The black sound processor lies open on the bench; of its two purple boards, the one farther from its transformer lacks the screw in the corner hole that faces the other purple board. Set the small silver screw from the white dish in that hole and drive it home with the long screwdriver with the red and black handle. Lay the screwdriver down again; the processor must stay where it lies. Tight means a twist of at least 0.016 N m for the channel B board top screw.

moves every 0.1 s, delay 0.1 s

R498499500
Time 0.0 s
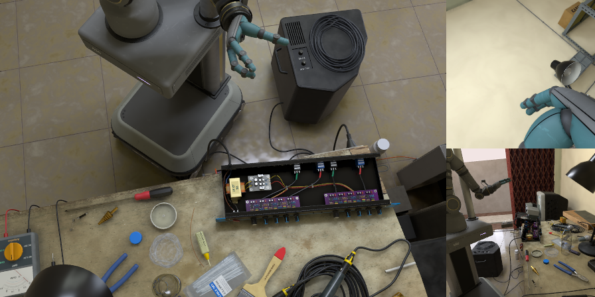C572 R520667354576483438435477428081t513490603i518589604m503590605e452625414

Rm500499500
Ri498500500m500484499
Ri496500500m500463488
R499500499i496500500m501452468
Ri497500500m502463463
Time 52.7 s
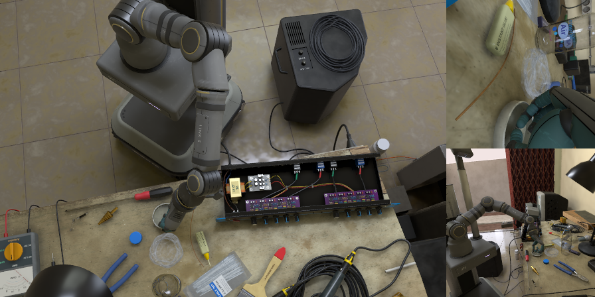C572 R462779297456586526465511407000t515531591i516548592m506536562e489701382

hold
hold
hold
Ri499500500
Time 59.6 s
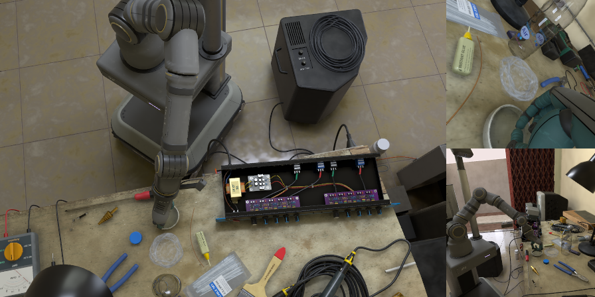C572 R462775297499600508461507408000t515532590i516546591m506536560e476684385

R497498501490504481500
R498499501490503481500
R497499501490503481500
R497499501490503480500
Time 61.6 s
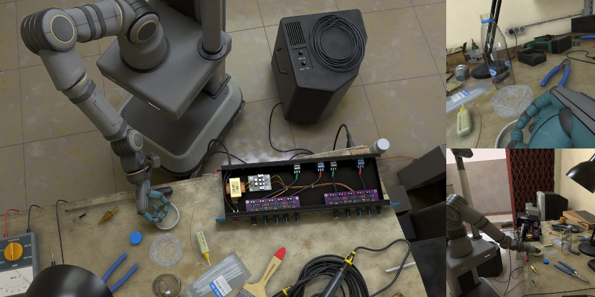C572 R463773297573557464452505412000t515532590i516546591m506536560e409688379

hold
R501497501
R506490501501501500500
R512481502503501501500
R518472503504502501500
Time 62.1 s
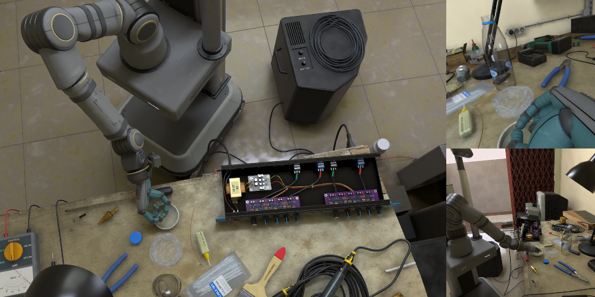C572 R464772297573557463452506412000t515532590i516546591m506536560e410687379

R526468505505502501500
R533467506505502502500
R542473508506502502500
R551481510506502502500
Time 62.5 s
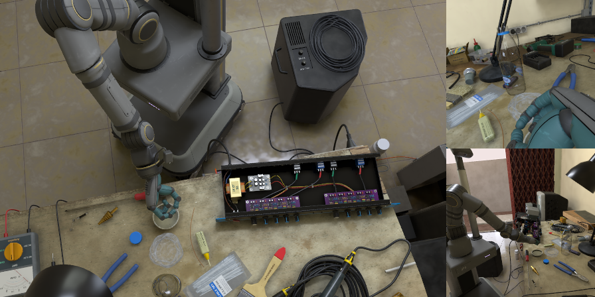C572 R472762299571561465450509414000t515532590i516546591m506536560e421678384

R559489511505503502500
R563494511505503502500
R565497511505503502500
R565499512505503501500
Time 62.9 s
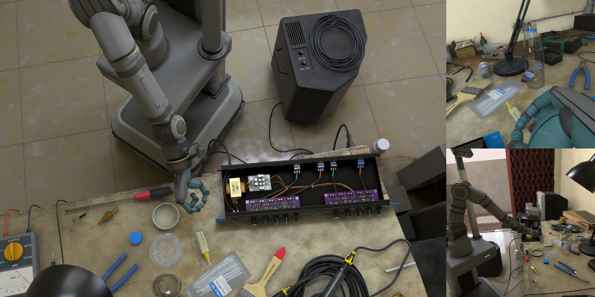C572 R491759302569565467447513416000t515532590i516546591m506536560e437672386

R566500512505503501500
R566501513505503502500e529510487
R566501513505503502500e527514484
R565501513505502502500
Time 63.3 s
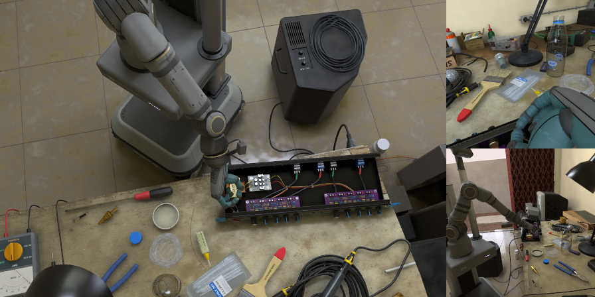C572 R513759306567567468444517419000t515532590i516546591m506536560e450674384

R565501513506502502500
R565500513506502501500
R565500513505503501500
R564500513505503501500
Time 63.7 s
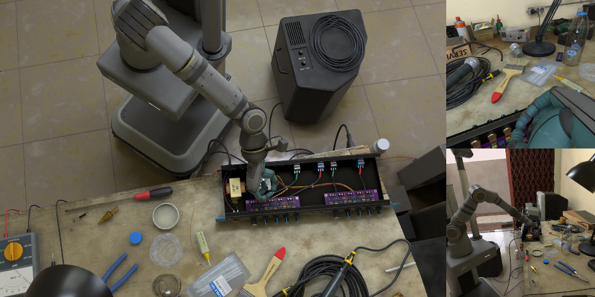C572 R535759310564571471442520421000t515532590i516546591m506536560e459680378

R563502511505502502500
R560504510505502502500
R551510507505501502500
R539517504505501502500
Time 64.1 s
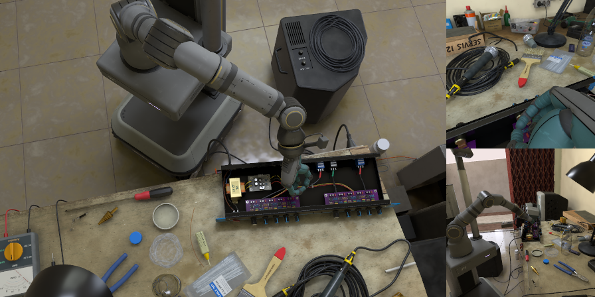C572 R555760313562574473439523424000t515532590i516546591m506536560e471690374

R527522500505500501500
R518525498504499501500
R513524496503499501500
R510522496503499501500
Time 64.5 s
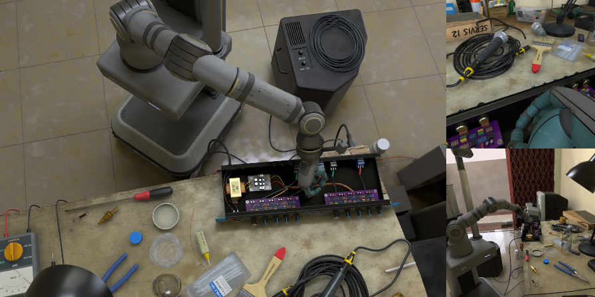C572 R564766314560577477438526426000t515532590i516546591m506536560e480702372

R507516497
R503509499
hold
hold
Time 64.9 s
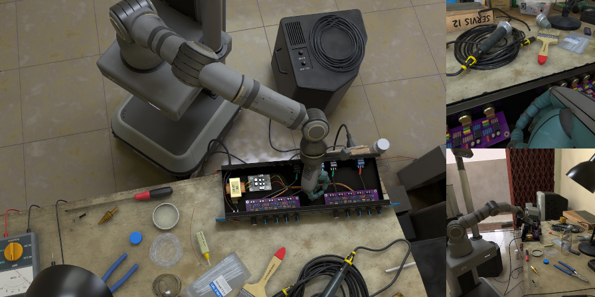C572 R567773313559578480439527426000t515532590i516546591m506536560e484708372

R499500500
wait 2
R502501498
R505503496
R507505495
